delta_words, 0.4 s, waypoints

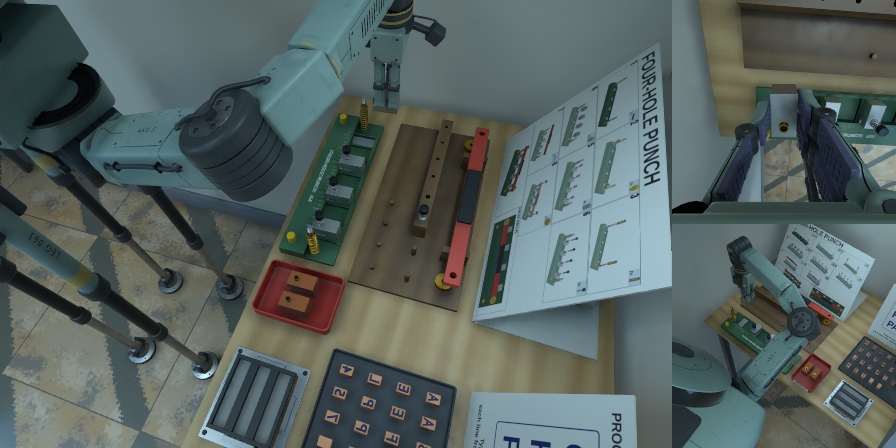R 63 532 613, 1 100 0, -26 1 -97, 25. Base. Camera 687, -6 85 52, 100 7 0

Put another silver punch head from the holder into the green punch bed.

R left 45 down 57 away 8 cw 3 tipleft 1 close 17 B500500500
